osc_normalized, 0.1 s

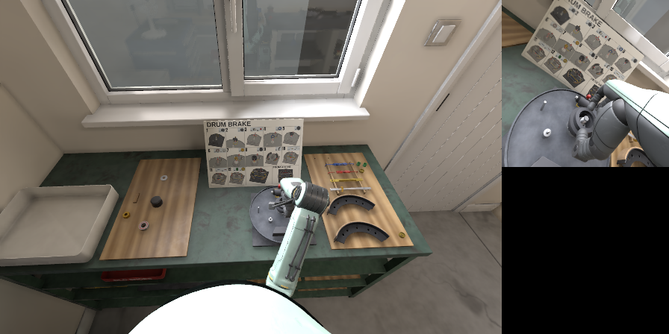R 507 -252 108, 3 3 -100, 98 -22 2, 27, tips 22 25 129, 22 88 131, 8 54 76, -13 52 68. Base. Head -14 48. Camera 107 -20 804, 65 -16 -74, -25 -97 0

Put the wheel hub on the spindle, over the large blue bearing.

[0.003, -0.001, -0.037, 0.000, 0.000, 0.000, 0.79, 0.000, 0.000, 0.000, 0.000, 0.000, 0.000, 0.000, 0.000, 0.000, 0.000, 0.000, 0.000, 0.000, 0.000, 0.000, 0.000, 0.000]
